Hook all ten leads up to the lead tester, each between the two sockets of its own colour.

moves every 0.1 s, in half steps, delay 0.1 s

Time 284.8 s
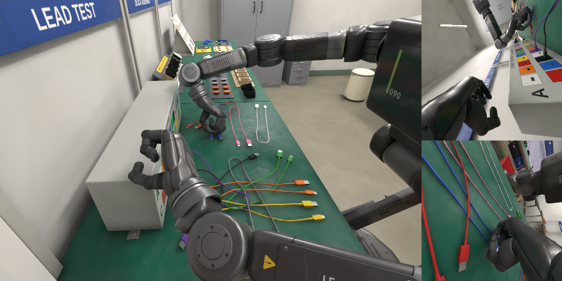C534 R497607415483590461599513490000t518543607i520555607m506543570r490540562l479539556e550545459 L466559326408513536472541413010t518470607i518436608m506456574r490459566l479461559e571544258

Rm500500497r500500497l500500498
R498510499m500500497l500501498
Rm501500497r500501498l500501498
Rr500501498
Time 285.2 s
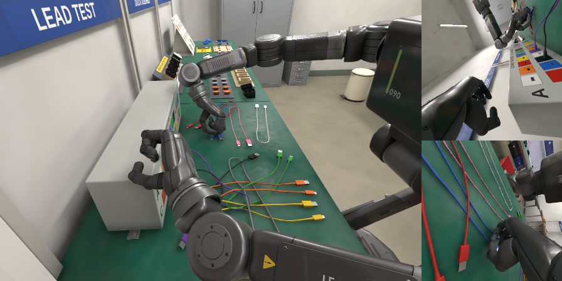C534 R497607415484591461599513489000t518543607i520555607m506543566r490540559l479540553e550545459 L466559326408513536472541413010t518470607i518436608m506456574r490459566l479461559e571544258

R499510498m500501498l500501499
Rr499501499l500501499
Rm500501499
R499508498r499501499l500501499
R499500498r500502499
R499490498
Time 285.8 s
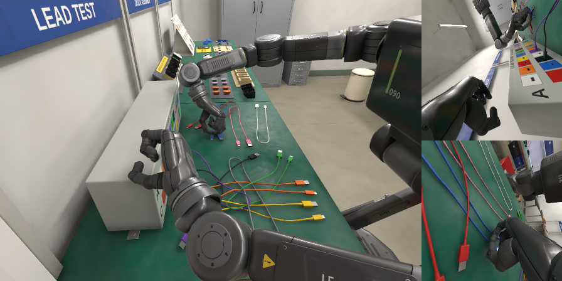C534 R497607415483591461599513490000t518543607i520555608m507545563r490542556l478542551e550545459 L466559327408513536472541413010t518470607i518436608m506456574r490459566l479461559e571544258

R499478498e499484502
R499466498e499478502
R502460499t500507495i500493496
R502466501t500505497i500495498
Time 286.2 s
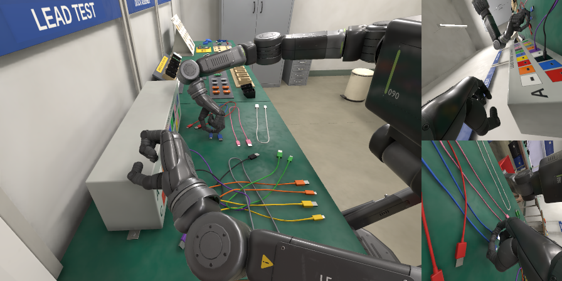C534 R497604415483591461598514490000t518543607i520555608m507545563r490543556l478542551e550543460 L465559327408513536472541413010t518470607i518436608m506456574r490459566l479461559e572544258

R502480501
hold
Rl500500501
hold
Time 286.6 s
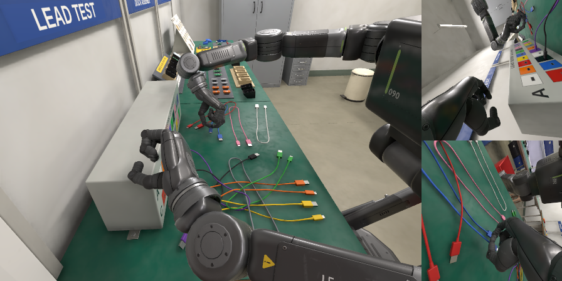C534 R497600415483590461598514489000t518543607i520554608m507545563r490543556l478542551e550541460 L466559327408513536472541413010t518470607i518436608m506456574r490459566l479461559e572544257

Rr500500501
Rm500500501
hold
hold
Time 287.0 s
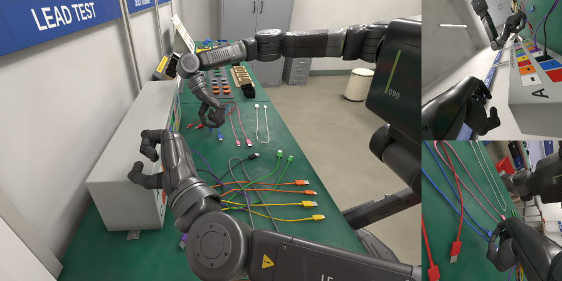C534 R497600415483590461598514489000t518543607i520554608m507545563r490543557l478542551e550541460 L466559327408513536472541413010t518470607i518436608m506456574r490459566l479461559e572544257

hold
R504500499
hold
hold
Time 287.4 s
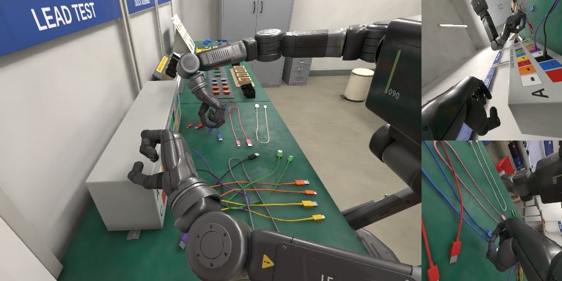C534 R497600415483590461598514489000t518543607i520554608m507545564r490543557l478542552e550541460 L466559327408513536472541413010t518470607i518436608m506456574r490459566l479461559e572544257

hold
R502490493498506494500t500507495i500494496r500499500l501499500
R502484487497514489500t502513491i502489492m500500501r500499501l501499501
R502478479497520484500t503519486i503483488
R501478475497524484500i504483488m499500500r500500499
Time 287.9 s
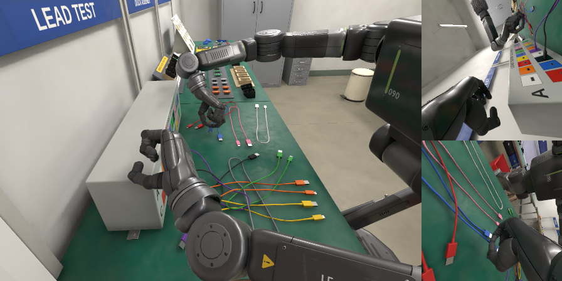C534 R497598413485591461598509483000t517543607i519554608m507545564r490542557l478541552e550541459 L466559327408513536472541413010t518470607i518436608m506456574r490459566l479461559e572544257

R502480460498528486500m500500499l500501499
R503484449497530490500t504519486
R502490439499534496500r500501499e501498502
R501492433498536499500e502496506
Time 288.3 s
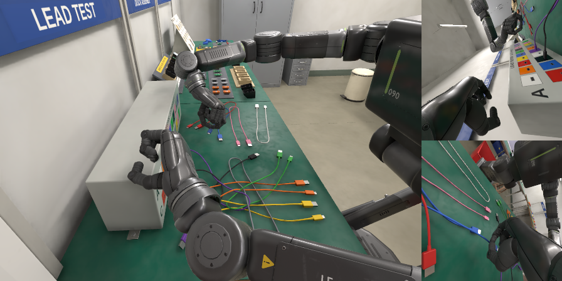C534 R497595404486592462594500465000t517543607i519554608m507545564r490542556l478542551e549541457 L466559327408513536472541413010t518470607i518436608m506456574r490459566l479461559e572544257

R501492429498536501500t504521484i504481486m500501499
R503494428498536501500t505523481i505479483
R501492429500536500500t506526478i506477480
R502494430500536500500t506528474i506474477
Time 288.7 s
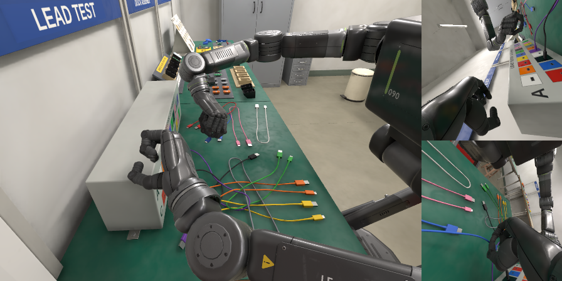C534 R497594390477591467582500443000t517544607i519554608m507545563r490543556l478542551e549541459 L466559327408513536472541413010t518470607i518436608m506456574r490459566l479461559e572544257

R501492429498536501500t507529473i507473476e495492491
R501494429499536502500t507529471i507472474
R502494430501536502500t507529471
R500496431500536500500t507529471
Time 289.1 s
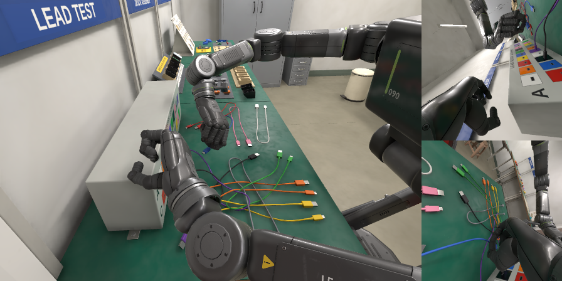C534 R496593376469591474565500424000t517545607i519555608m507546563r490543556l478542551e549540457 L466559326408513536472541413010t518470607i518436608m506456574r490459566l479461559e572544257

R500498431498538501500
R499498434498538501500e489480472
R499498434498536501500e487472464
R497498434500536500500
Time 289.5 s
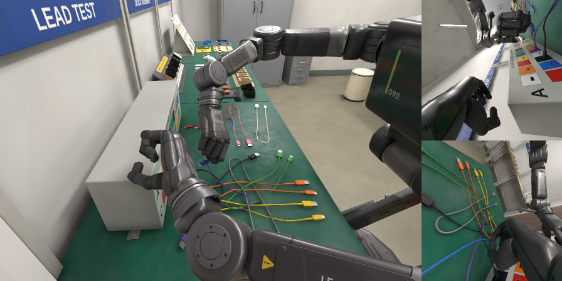C534 R495593363464592483543500410000t517545608i519555609m507546563r490543556l478542551e547537453 L466559326408513536472541413010t518470607i518436608m506456574r490459566l479461559e572544257

R499500434500536500500i508471473
R499498434499536502500
R499500435499536502500
R498500438498536501500e495446428
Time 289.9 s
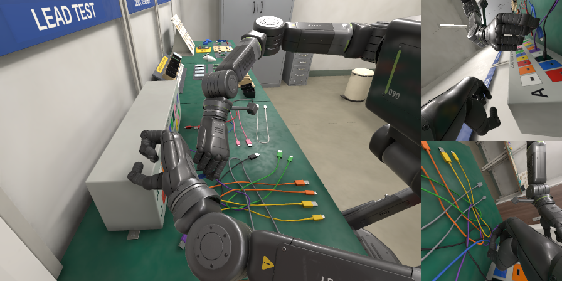C534 R494594349460591492520500402000t517545607i519555608m507546563r490543556l478542551e544530443 L466559326408513536472541413010t518470607i518436608m506456574r490459566l479461559e572544257

R489506457499530502500e497458434
R480512481500522506500
R472522517500512508500
R468524539498502509500
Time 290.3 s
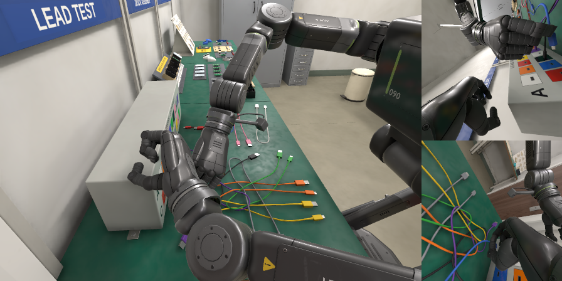C534 R491596342457590500502500400000t517545607i519555608m507546563r490543556l478542551e543522431 L466559326408513536472541413010t518470607i518436608m506456574r490459566l479461559e572544257

R470524547498496509500
R477518536
R489508520499498504500
R500502506501498502500
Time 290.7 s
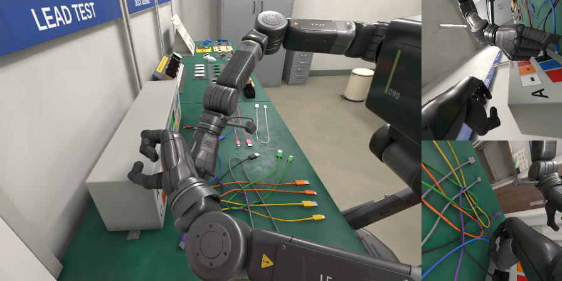C534 R485600350453588498503500400000t517545607i519555608m507546563r490543556l478542551e543527435 L465559327408513536472541413010t518470607i518436608m506456574r490459566l479461559e572544258

hold
hold
hold
hold
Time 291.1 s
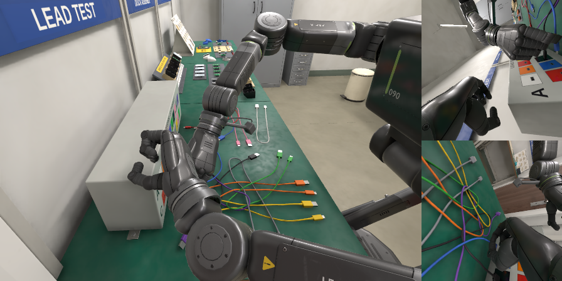C534 R485601350452588498504500400000t517545607i519555608m507546563r490543556l478542551e543528436 L466559326408513536472541413010t518470607i518436608m506456574r490459566l479461559e572544257

hold
hold
R503496503
hold
hold
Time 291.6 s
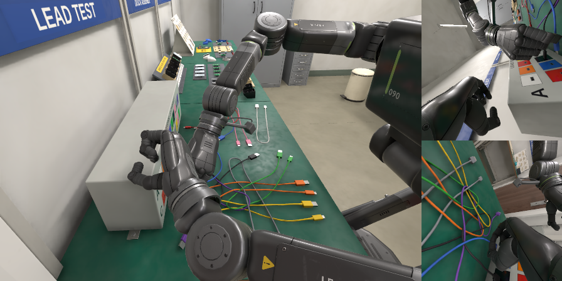C534 R485601350452588498504500400000t517545607i519555608m507546563r490543556l478542551e543528436 L466559326408513536472541413010t518470607i518436608m506456574r490459566l479461559e572544257

hold
hold
R483494507
R467490514
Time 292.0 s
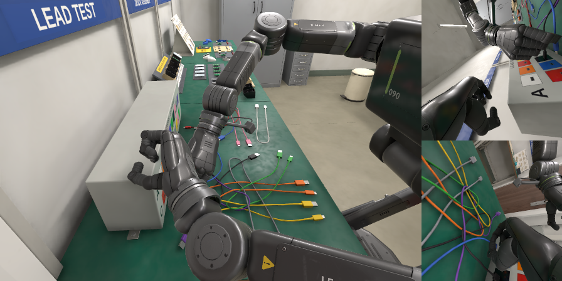C534 R485600350452588498504500400000t517545607i519555608m507546563r490543556l478542551e543528436 L466559326408513536472541413010t518470607i518436608m506456574r490459566l479461559e572544257

R463490517
R472492513
R483494507
R490496503
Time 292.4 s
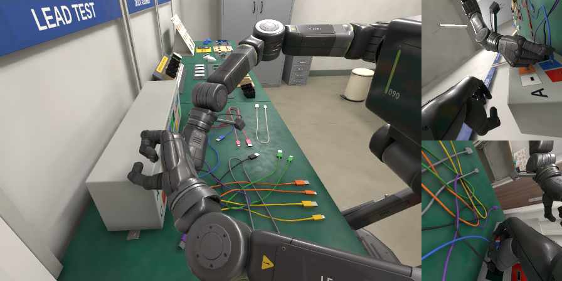C534 R478599352452588498504500400000t517545607i519555608m507546563r490543556l478542551e543532436 L465559326408513536472541413010t518470607i518436608m506456574r490459566l479461559e572544258

R494498502
R494498502
hold
hold
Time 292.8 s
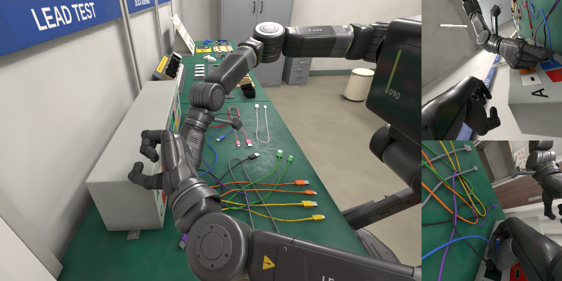C534 R477599352453588498504500400000t517545607i519555608m507546563r490543556l478542551e543534436 L466559326408513536472541413010t518470607i518436608m506456574r490459566l479461559e572544257

hold
R496498501500502506500
R496498501499502511500e499488498
R496498499498500515500
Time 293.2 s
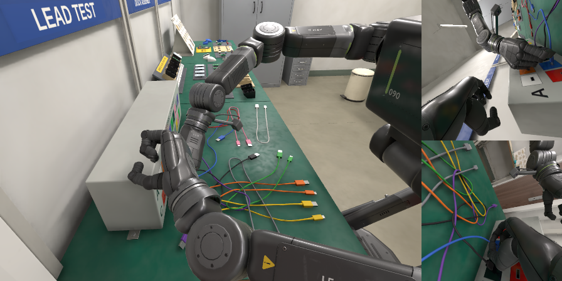C534 R477599352451587499504500400000t517545607i519555608m507546563r490543556l478542551e543534436 L466559326408513536472541413010t518470607i518436608m506456574r490459566l479461559e572544258

R493496498498500515500
R491494497
R488494495
R487496498
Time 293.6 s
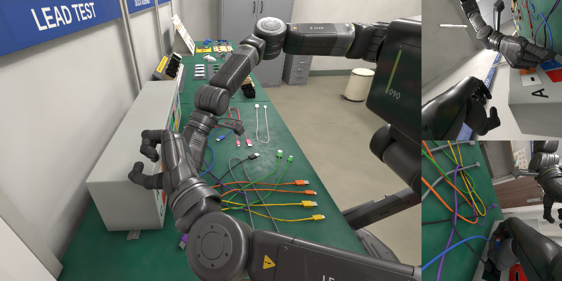C534 R476599351445583498504500400000t517545607i519555608m507546563r490543556l478542551e543531435 L466559326408513536472541413010t518470607i518436608m506456574r490459566l479461559e572544258

R484496501
R482494503
R485494505
R484494509
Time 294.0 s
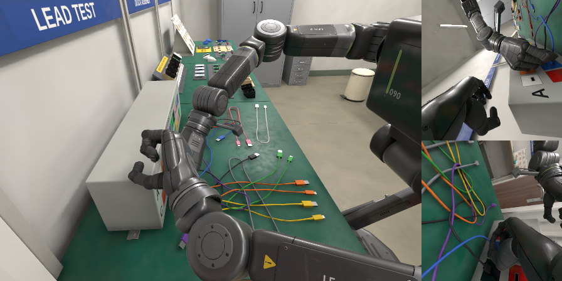C534 R475599350445583498504500400000t517545607i519555608m507546563r490543556l478542551e543533434 L466559326408513536472541413010t518470607i518436608m506456574r490459566l479461559e572544258

R486496510
R486494508
R487494506
R487496504
